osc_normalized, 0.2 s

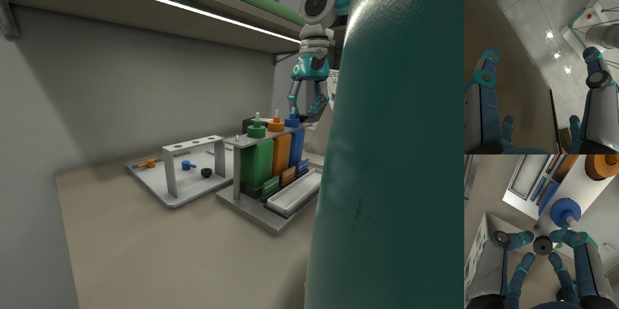R 210 -583 157, 2 1 -100, 89 -46 1, 33, tips 0 -23 123, 23 0 123, 0 23 123, -23 0 123. L 358 397 278, 0 0 -100, 0 -100 0, 126, tips 0 73 123, 73 0 123, 0 -73 123, -73 0 123. Base. Head -60 20. Camera 123 -80 223, 47 -81 -35, -86 -51 0

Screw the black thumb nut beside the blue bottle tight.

[0.002, -0.002, -0.008, -0.005, -0.003, 0.065, 0.48, 0.000, 0.000, 0.000, 0.000, 0.000, 0.000, 0.000, 0.000, 0.000, 0.000, 0.000, 0.000, 0.000, 0.000, 0.000, 0.000, 0.000, 0.000, -1.00, 0.000, 0.000, 0.000, 0.000, 0.000, 0.000, 0.000, 0.000, 0.000, 0.000, 0.000, 0.000, 0.000, 0.000, 0.000, 0.000, 0.000]
